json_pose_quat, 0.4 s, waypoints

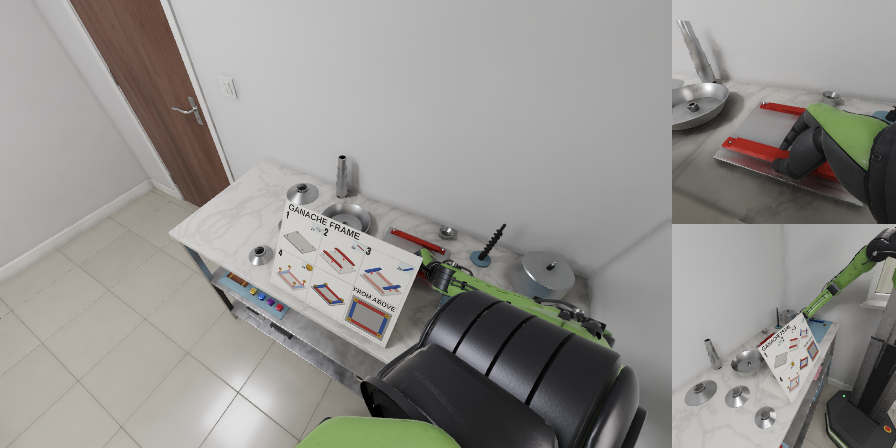R 356 -546 38, 49 22 -84, 39 -92 -1, 6, tips 16 32 124, 15 61 125, 7 45 63, -11 43 56. Base. Head -38 48. Camera 112 -49 805, 53 -41 -74, -62 -79 0
{"arm": {"position": [0.356, -0.546, 0.038], "rotation": [0.061, -0.942, -0.188, -0.272], "gripper": 0.006, "thumb": [0.016, 0.032, 0.124], "index": [0.015, 0.061, 0.125], "middle": [0.007, 0.045, 0.063], "ring": [-0.011, 0.043, 0.056]}, "base": [0.000, 0.000, 0.000], "head": [-0.663, 0.839]}

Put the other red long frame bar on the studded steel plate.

{"arm": {"position": [0.356, -0.545, 0.028], "rotation": [0.062, -0.942, -0.188, -0.271], "gripper": 0.000, "thumb": [0.018, 0.052, 0.117], "index": [0.018, 0.042, 0.117], "ring": [-0.011, 0.043, 0.055]}}
